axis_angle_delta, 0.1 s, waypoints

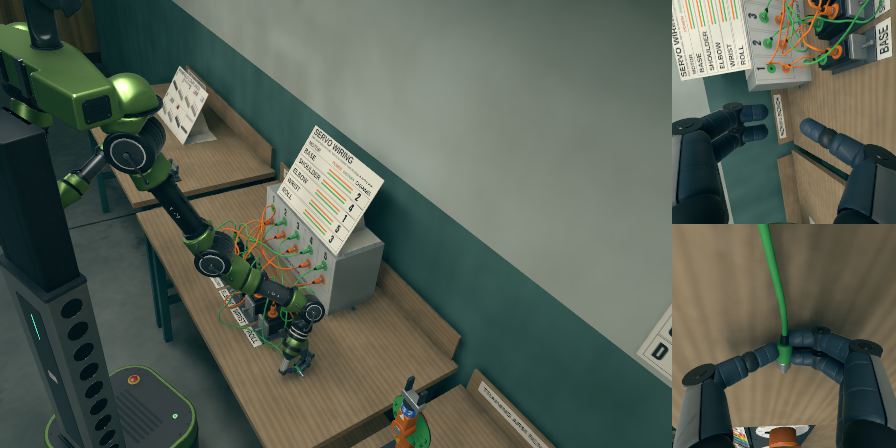R 299 -611 0, 2 -14 -99, 99 -16 4, 7, tips 0 -13 127, 12 12 130, -12 12 130. L 452 127 322, 63 -63 -44, -28 34 -90, 31, tips 0 24 129, 12 -23 131, -12 -23 130. Base. Camera -553 -1201 1359, 69 42 -59, 59 -80 11

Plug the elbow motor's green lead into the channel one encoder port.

right position: 0.0 0.0 0.0; gripper: 0.0; thumb: 0.0 1.7 -1.1; index: 0.0 -1.6 -0.9; middle: 0.0 -1.6 -1.0
left position: 0.0 -0.1 0.0; rotation: -0.75 0.62 -0.23 0.7; thumb: 0.0 0.1 0.0; index: 0.0 0.0 0.0; middle: 0.0 -0.1 0.1
base: 0.0 0.0 0.0
